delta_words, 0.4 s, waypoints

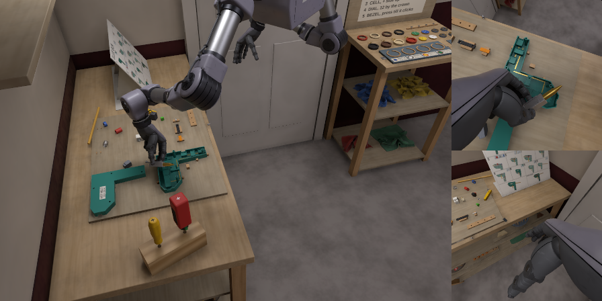R 61 797 1455, 3 82 -57, -76 39 52, 96, tips 15 -12 123, 26 105 124, 5 106 125, -16 106 122, -40 102 103. L -282 894 916, -4 70 -71, -46 -65 -61, 13, tips 15 -32 124, 22 -60 125, 5 -60 125, -12 -42 56, -28 -40 51. Base. Camera 1846, -2 68 73, 100 4 0

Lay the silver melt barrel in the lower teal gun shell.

R right 0 L right 17 down 10 near 12 tipaway 17 cw 21 tipright 14 close 13t501485495i499508497m500508495r500500500l500500500 B500500500
